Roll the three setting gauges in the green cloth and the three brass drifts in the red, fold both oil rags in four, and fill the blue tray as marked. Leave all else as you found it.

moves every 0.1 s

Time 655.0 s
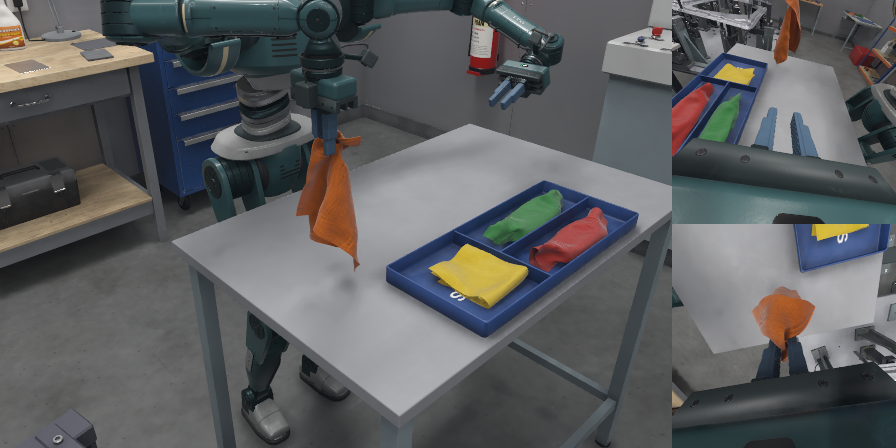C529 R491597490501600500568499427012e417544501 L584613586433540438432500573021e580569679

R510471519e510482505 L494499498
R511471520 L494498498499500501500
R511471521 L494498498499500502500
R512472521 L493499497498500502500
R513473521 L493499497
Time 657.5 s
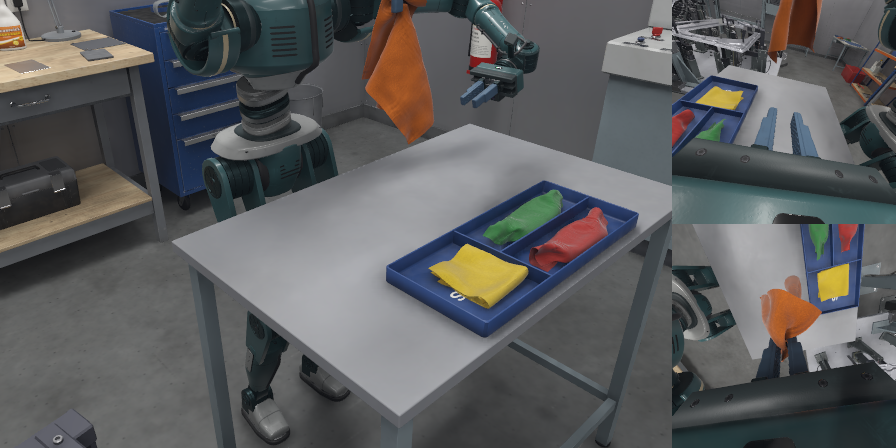C529 R520550532500600500568500427012e450518521 L566609578430527434432500573021e580571681

hold
hold
hold
hold
hold
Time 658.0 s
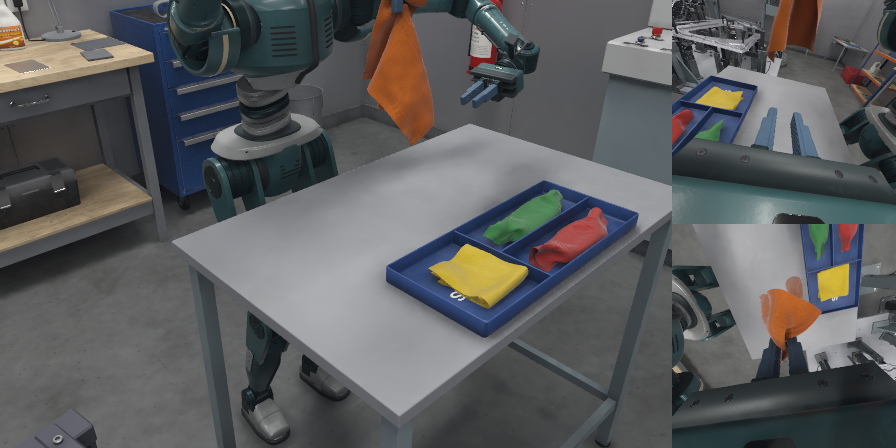C529 R520550532500600500568500427012e450518521 L566609578429527434432500573021e580571681

hold
hold
hold
hold
hold
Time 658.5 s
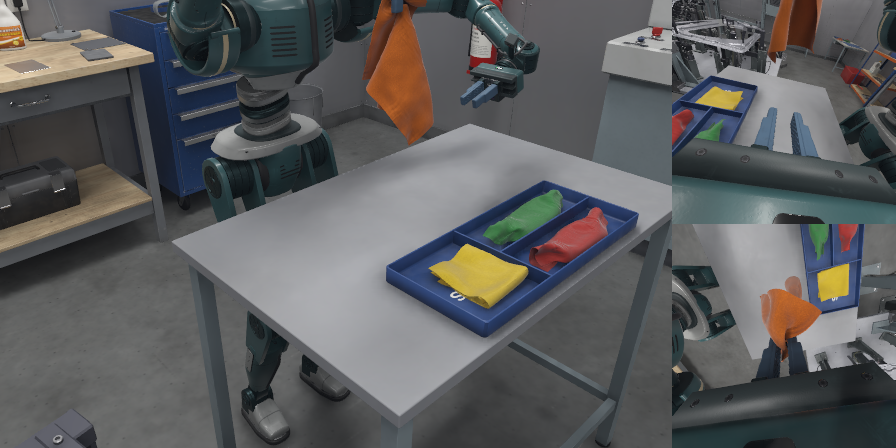C529 R520550532500600500568500427012e450518521 L566609578429527434432500573021e580571680

hold
hold
hold
L498499499
L495498497499500500500e501497498
L489496495498500501500
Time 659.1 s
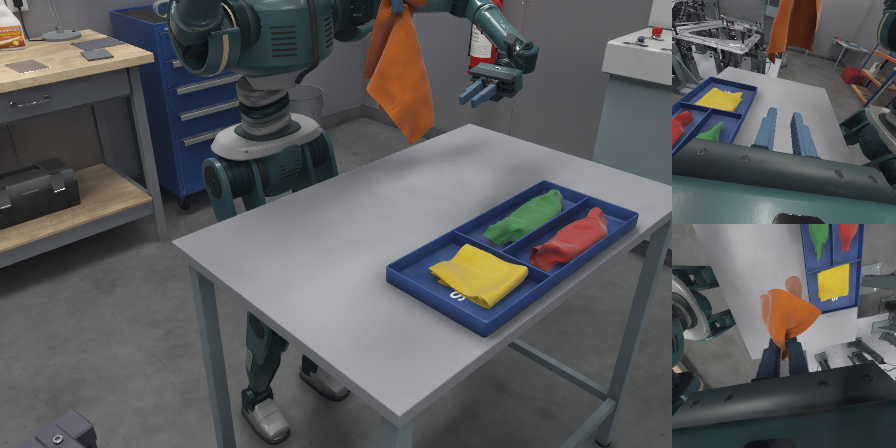C529 R520550532500600500568500427012e450518521 L565608577429526434432500573021e580570680

L484495493498500503503
L480494491497500504500
L477494489497500504500
L476493489497500503500
L476492489497500503500
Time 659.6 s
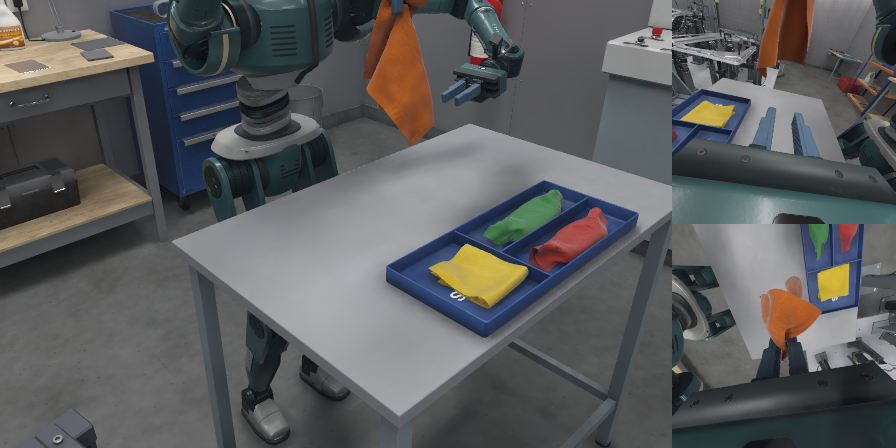C529 R520550532500600500568500427012e450518521 L554605572428518433432500573024e581571679

L476492489496500504500
L476493489496500504500
L476493489497500504500e503500490
L476493490497500504500e503500489
L476492489497500503500e502505491
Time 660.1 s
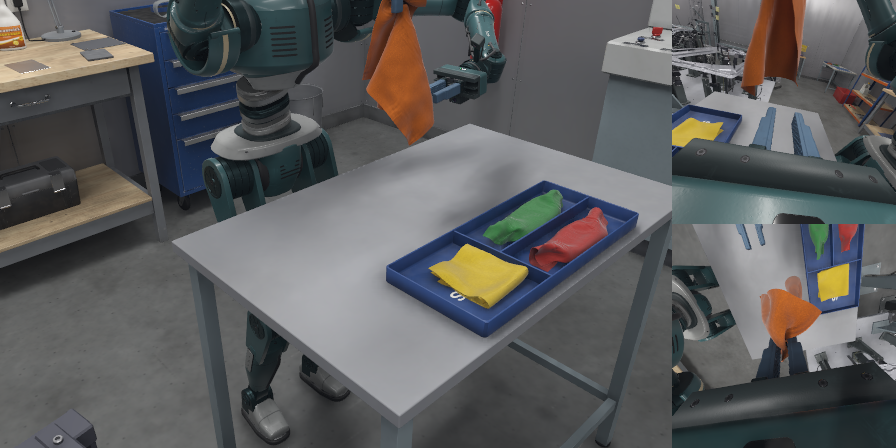C529 R520550532500600500568500427012e450518521 L541601566427509432432500573024e582572675

L476493490497500503500e502506490
L477493490497500503500
L480494491497500503503
L484494492497500503500
L487496495498500503500
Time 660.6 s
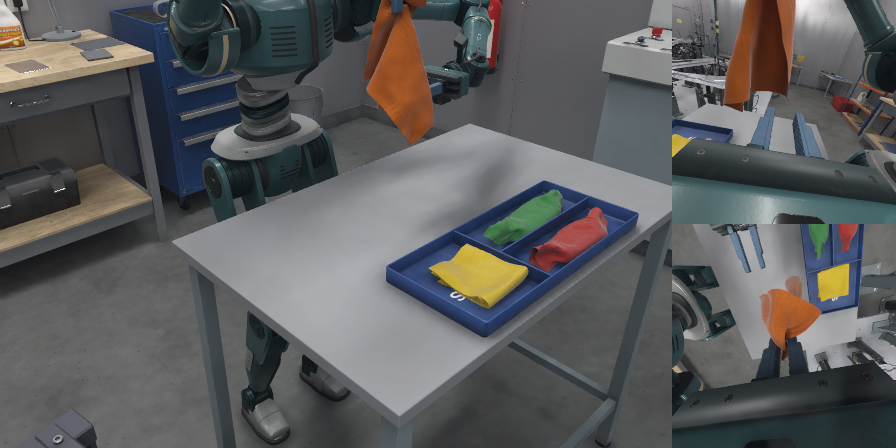C529 R520550532500600500568500427012e450518521 L531598561427502432432500573027e583576670

L491498496
L494499498499500501500
L498499499
hold
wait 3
L499500499
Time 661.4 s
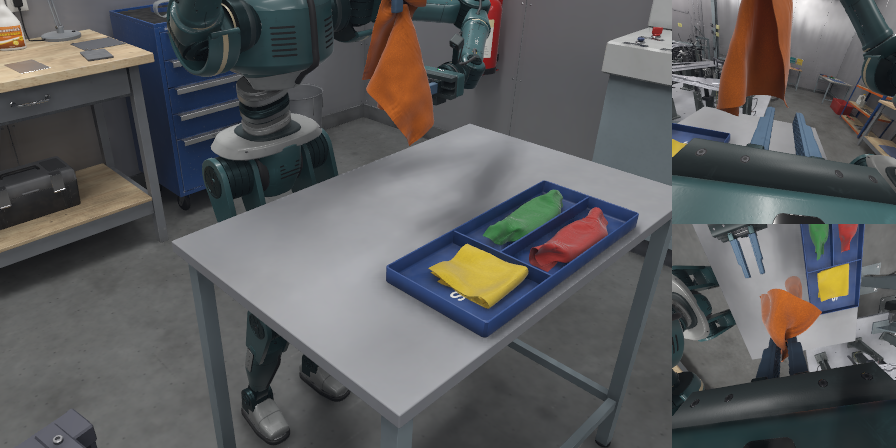C529 R520550532500600500568500427012e450518521 L529597560427500432432500573027e583577668

L497500497
L493500495
L490500493500501500497
L488500491
L487500489
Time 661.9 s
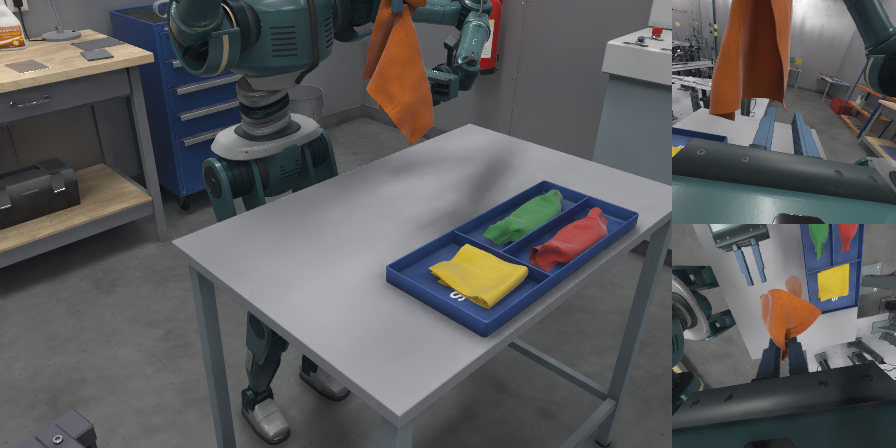C529 R520550532500600500568500427012e450518521 L525597556426500433433500574024e584578664

L486499489
L487499489
L487499490
L488500491
L490500492
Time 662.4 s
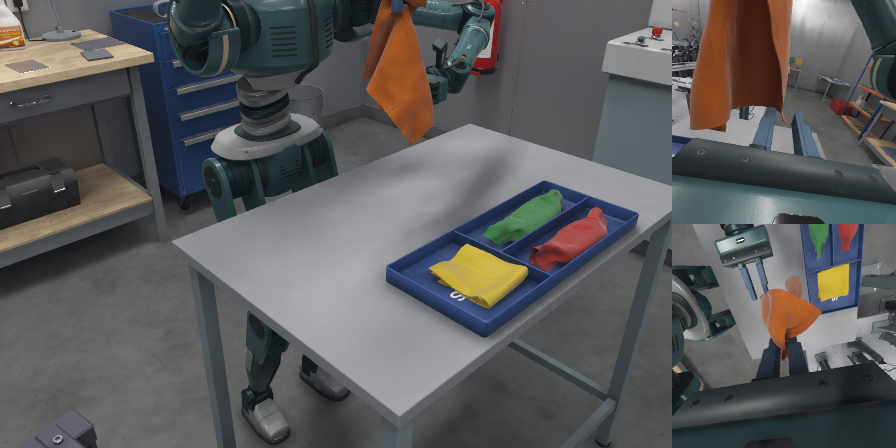C529 R520550532500600500568500427012e450518521 L518597551426500433433500574024e584581657

L493500494
L496499496
L497499497
hold
hold
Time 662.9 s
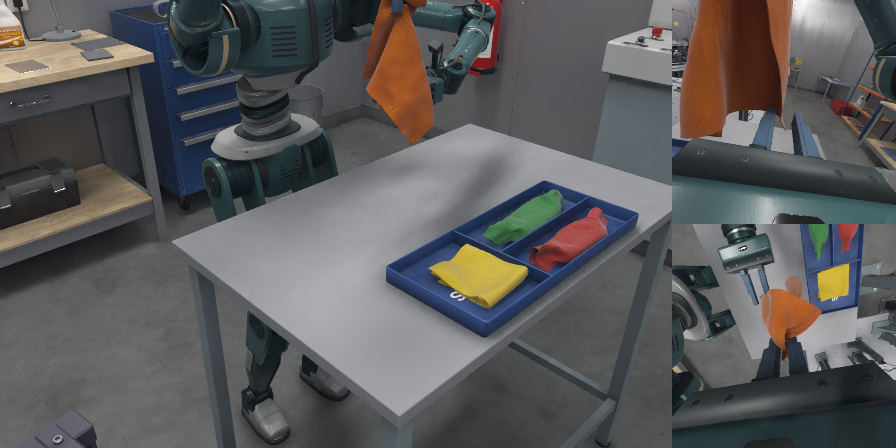C529 R520550532500600500568500427012e450518521 L516597549426500433433500574024e584581654

hold
L500500500500499500492
hold
L500500501500500500500
L500500501500500500493
hold
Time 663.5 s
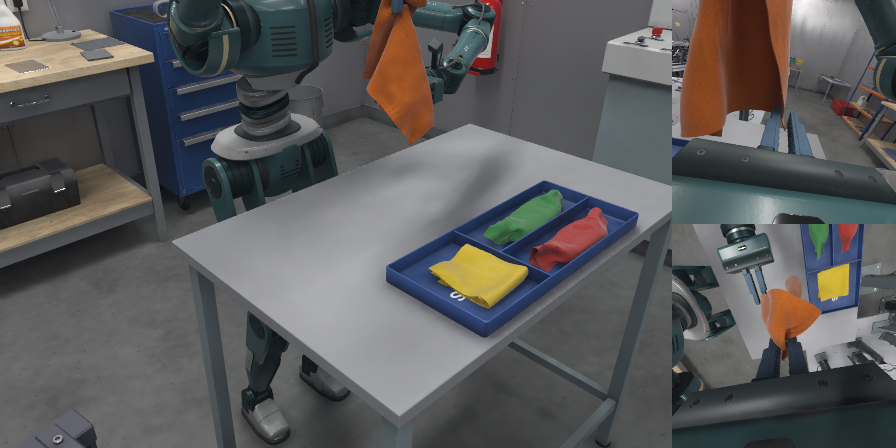C529 R520550532500600500568500427012e450518521 L516597549427500432432500573008e584581655

L500500500500500500497
hold
L500500499500500500497
hold
L500500500
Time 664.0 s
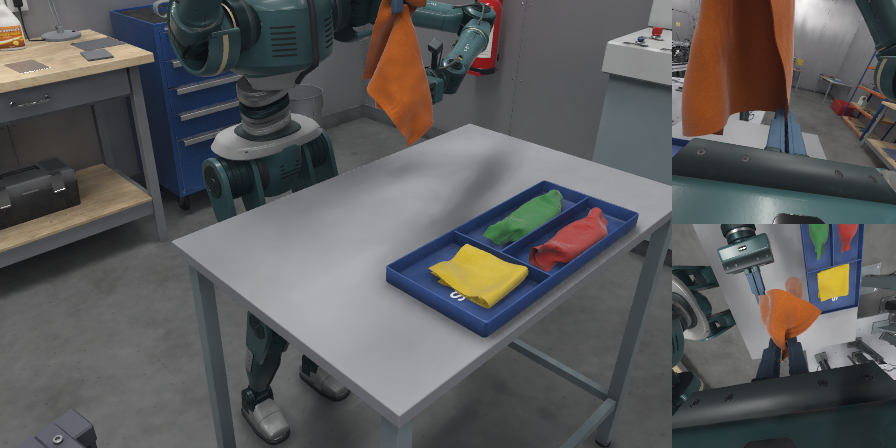C529 R520550532500600500568500427012e450518521 L516597549427500432432500573002e584582655

hold
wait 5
R499501499 L502498500501500498500
R498503497501500499500 L503496500503500497500
R495506494502500498500 L506492501505500494500
R492508491504500497500e484504490 L508489502507501492500
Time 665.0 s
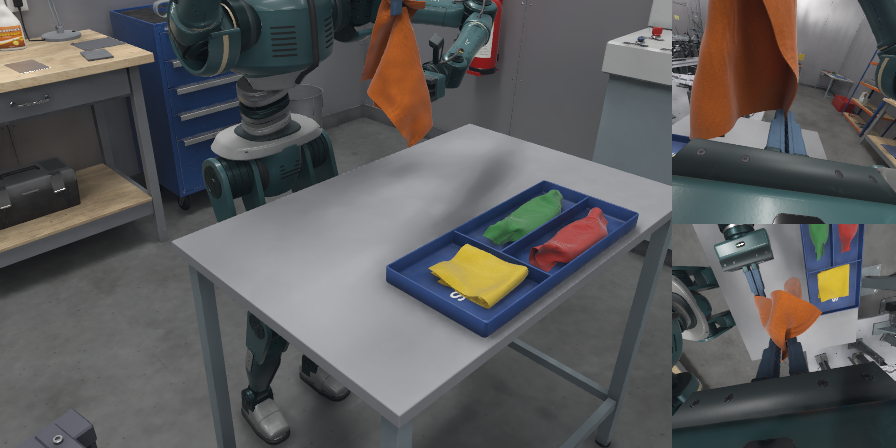C529 R519552531502600501568500427012e449519519 L518595549427506432432500573002e585576655

R491509489504500495500e480506487 L511485502510500489500
R490510487505500495500 L513483502511500488500
R489511487505500495500 L514483502511500487500e493439500
R489512487505500495500 L514483503511500487500
R489512487504500495500 L514482503512500487500
